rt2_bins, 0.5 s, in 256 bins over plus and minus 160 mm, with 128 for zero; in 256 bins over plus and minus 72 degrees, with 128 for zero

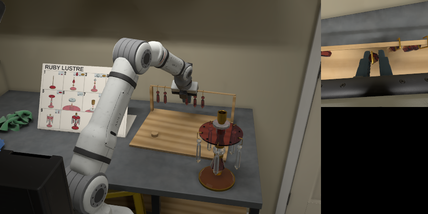R 770 -201 924, 51 -5 -86, -8 -100 1, 15. Camera -516 -348 1607, 85 18 -49, 20 -98 -2

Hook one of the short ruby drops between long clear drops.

0 90 111 135 128 129 176 254
